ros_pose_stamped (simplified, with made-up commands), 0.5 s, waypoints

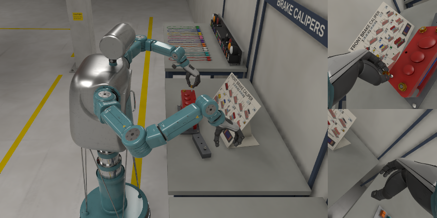R 578 -392 318, 0 0 -100, 98 17 0, 59, tips 15 10 125, 24 84 125, 6 84 125. L 496 349 193, 0 0 -100, -96 28 0, 9, tips 15 -33 124, 24 -55 126, 6 -59 125. Base. Camera 332 -1353 1074, -1 85 -53, 100 2 1
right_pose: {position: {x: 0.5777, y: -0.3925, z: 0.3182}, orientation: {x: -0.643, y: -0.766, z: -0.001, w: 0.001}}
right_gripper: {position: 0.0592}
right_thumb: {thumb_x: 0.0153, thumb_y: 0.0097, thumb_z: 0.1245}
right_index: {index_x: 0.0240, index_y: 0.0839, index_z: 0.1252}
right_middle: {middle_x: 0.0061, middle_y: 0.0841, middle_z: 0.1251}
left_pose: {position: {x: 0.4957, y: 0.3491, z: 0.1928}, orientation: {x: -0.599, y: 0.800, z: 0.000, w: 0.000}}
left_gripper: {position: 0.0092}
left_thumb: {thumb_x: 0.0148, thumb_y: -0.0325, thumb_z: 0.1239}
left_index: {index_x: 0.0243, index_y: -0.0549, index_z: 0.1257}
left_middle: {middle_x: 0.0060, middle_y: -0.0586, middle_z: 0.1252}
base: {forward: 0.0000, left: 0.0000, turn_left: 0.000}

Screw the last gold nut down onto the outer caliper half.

right_pose: {position: {x: 0.5777, y: -0.3927, z: 0.3182}, orientation: {x: -0.643, y: -0.766, z: -0.001, w: 0.001}}
right_gripper: {position: 0.0587}
right_thumb: {thumb_x: 0.0153, thumb_y: 0.0104, thumb_z: 0.1247}
right_index: {index_x: 0.0240, index_y: 0.0837, index_z: 0.1252}
right_middle: {middle_x: 0.0066, middle_y: 0.0841, middle_z: 0.1251}
left_pose: {position: {x: 0.4957, y: 0.3477, z: 0.1744}, orientation: {x: -0.596, y: 0.803, z: -0.006, w: 0.000}}
left_gripper: {position: 0.0000}
left_thumb: {thumb_x: 0.0152, thumb_y: -0.0444, thumb_z: 0.1201}
left_index: {index_x: 0.0228, index_y: -0.0491, index_z: 0.1237}
left_middle: {middle_x: 0.0058, middle_y: -0.0518, middle_z: 0.1222}
